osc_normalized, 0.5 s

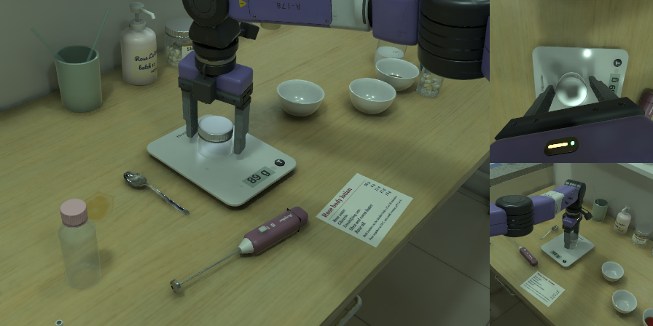R 882 414 796, 8 -4 -100, -50 -87 0, 81. Camera 98 449 1335, 79 -9 -60, -6 -100 7

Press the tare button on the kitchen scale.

[-0.009, -0.038, 0.323, 0.011, 0.013, 0.000, -0.48]
